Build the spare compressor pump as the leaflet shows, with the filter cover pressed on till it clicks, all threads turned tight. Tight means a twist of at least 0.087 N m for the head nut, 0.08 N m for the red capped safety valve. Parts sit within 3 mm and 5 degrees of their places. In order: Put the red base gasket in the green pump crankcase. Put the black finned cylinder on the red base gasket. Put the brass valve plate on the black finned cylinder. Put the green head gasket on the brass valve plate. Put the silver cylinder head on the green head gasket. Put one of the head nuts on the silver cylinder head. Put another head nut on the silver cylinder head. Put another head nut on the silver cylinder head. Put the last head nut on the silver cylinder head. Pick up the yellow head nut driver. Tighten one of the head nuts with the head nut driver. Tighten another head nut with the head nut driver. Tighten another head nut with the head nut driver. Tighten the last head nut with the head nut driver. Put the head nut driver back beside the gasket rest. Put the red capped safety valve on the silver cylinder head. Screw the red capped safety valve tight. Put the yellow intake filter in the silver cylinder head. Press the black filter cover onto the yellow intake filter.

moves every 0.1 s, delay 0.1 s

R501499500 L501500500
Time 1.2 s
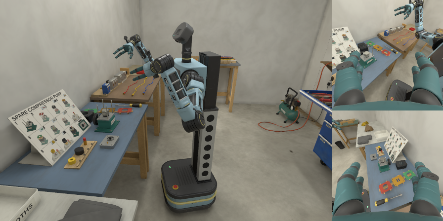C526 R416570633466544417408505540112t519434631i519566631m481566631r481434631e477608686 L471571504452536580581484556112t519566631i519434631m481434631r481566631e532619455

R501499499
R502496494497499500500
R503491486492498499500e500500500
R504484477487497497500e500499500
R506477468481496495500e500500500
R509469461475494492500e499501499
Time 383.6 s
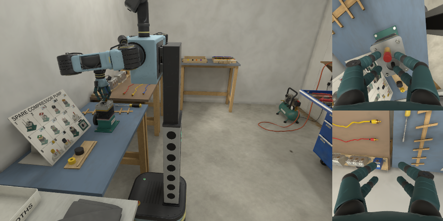C526 R403595643470593523486519403043t519470631i519530631m481530631r481470631e492544657 L397624548500600500593500463026t518521631i519479631m481479631r481521631e390556473

L512499500500434500500
L511500502500433500500
L510500504500433500500
L509500506500434500500
L507500508500434500500
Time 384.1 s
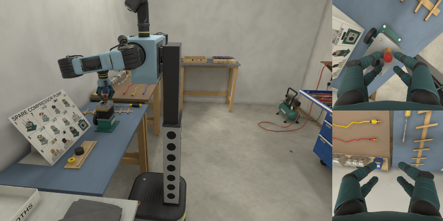C526 R403595643470593523486519403043t519470631i519530631m481530631r481470631e492544657 L401624549500600500579500561026t518521631i519479631m481479631r481521631e390559474

L505499508500434500500
L503499509500434500500
L502499509500434500500
L499500509500434500500
L497500509500434500500
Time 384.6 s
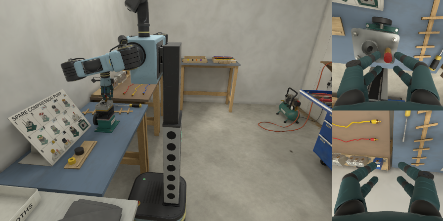C526 R403595643470593523486519403043t519470631i519530631m481530631r481470631e492544657 L403624553500600500489500599026t518521631i519479631m481479631r481521631e391563478

L495500507500434500500
L494500506500433500500
L492499504500433500500
L491499502500434500500e504513503
L490499500500434501500
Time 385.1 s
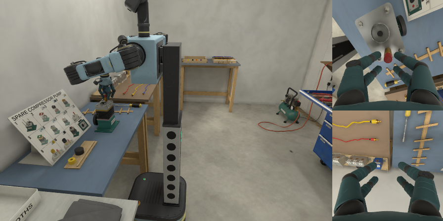C526 R403595643470593523486519403043t519470631i519530631m481530631r481470631e492544657 L401624557501600500409501541026t518521631i519479631m481479631r481521631e393568481

L491500498500434500500
L491500496500434500500
L492500494500434500500
L493500492500434500500
L494500492500438500500
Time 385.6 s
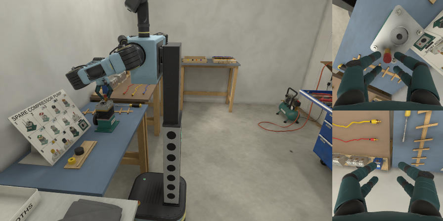C526 R403595643470593523486519403043t519470631i519530631m481530631r481470631e492544657 L396624556501600500418501443026t518521631i519479631m481479631r481521631e394573480

L497499493500457500500
L499499496500478500500
hold
hold
hold
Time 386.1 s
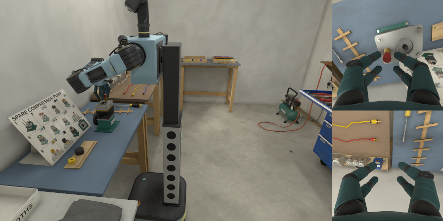C526 R403595643470593523486519403043t519470631i519530631m481530631r481470631e492544657 L394624554501600500464501407026t518521631i519479631m481479631r481521631e396576478

Lt500496500i500505500m500505500r500495500
hold
Lt500496500i500505500m500505500r500495500
L501500499500501500500t500496500i500505500m500505500r500495500
L501500500500507500500t500496500i500505500m500505500r500495500
